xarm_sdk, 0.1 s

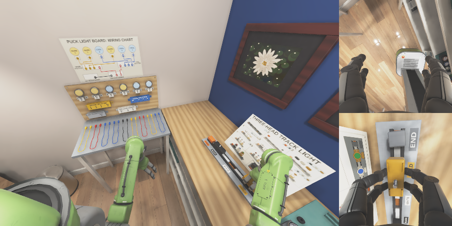R 464 -377 74, 5 -7 -100, -56 83 -9, 29, tips 18 -21 146, 18 24 146, -18 23 146, -18 -22 145. L 390 243 78, 0 0 -100, 0 -100 0, 126, tips 18 74 147, 18 -74 147, -18 -74 147, -18 74 147. Base. Camera 117 18 767, 77 17 -62, 22 -98 0
right.set_servo_cartesian([463.5, -376.7, 74.1, -175.1, 0.0, -146.0])
right.set_gripper_position(195)
right.move_thumb(18.4, -21.2, 145.5)
right.move_index(18.4, 23.8, 145.9)
right.move_middle(-18.4, 23.2, 145.6)
right.move_ring(-18.4, -21.9, 145.4)
left.set_servo_cartesian([389.9, 243.2, 78.2, -179.8, -0.1, -0.2])
left.set_gripper_position(850)
left.move_thumb(18.4, 74.0, 146.6)
left.move_index(18.4, -74.1, 146.5)
left.move_middle(-18.4, -74.1, 146.5)
left.move_ring(-18.4, 74.1, 146.5)
base.move(0.0, 0.0, 0.0)

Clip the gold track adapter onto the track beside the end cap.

right.set_servo_cartesian([463.2, -376.0, 63.3, -175.0, 0.1, -146.0])
right.set_gripper_position(96)
right.move_thumb(18.4, 10.7, 128.6)
right.move_index(18.4, -22.7, 118.4)
right.move_middle(-18.4, -21.1, 119.2)
right.move_ring(-18.4, 21.1, 119.8)
base.move(0.1, 0.0, 0.0)
